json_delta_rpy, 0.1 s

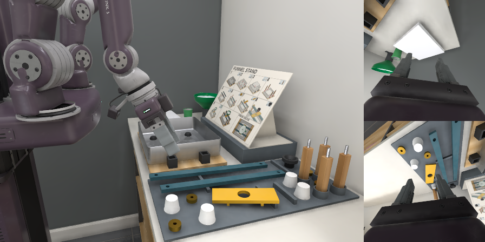R 333 -252 189, 46 -11 -88, 23 97 0, 56. L 313 448 168, 40 42 -82, -72 69 0, 62. Base. Camera 226 -762 406, 24 93 -30, 97 -25 -1

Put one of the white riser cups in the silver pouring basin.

{"base": {"forward": 5.0, "left": 11.5, "turn_left": 0.3}}
